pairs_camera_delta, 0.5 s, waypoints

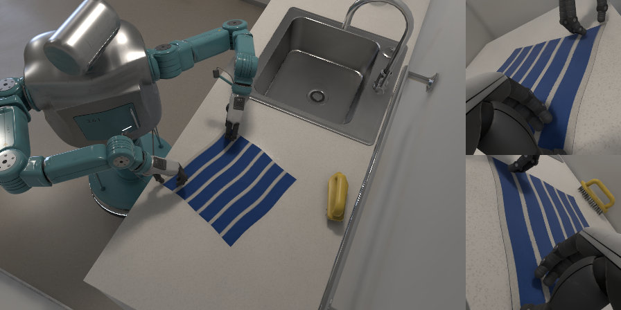R -194 77 1209, -1 51 86, 100 -2 2, 35, tips 15 22 124, 21 72 125, 4 72 125. L -16 -84 1308, -23 55 80, -3 -83 56, 36, tips 15 -22 124, 21 -72 125, 4 -72 126. Camera 1109, 3 -51 -86

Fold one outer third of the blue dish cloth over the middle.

R: position x=+0 y=+8 z=+15 grip=+1 thumb thumb_x=+0 thumb_y=+0 thumb_z=+0 index index_x=+0 index_y=+0 index_z=+0 middle middle_x=+0 middle_y=+0 middle_z=+0 | L: position x=+0 y=+9 z=+15 rotation rx=+0.0 ry=+0.1 rz=+0.0 grip=+1 thumb thumb_x=+0 thumb_y=+1 thumb_z=+0 index index_x=+0 index_y=+0 index_z=+0
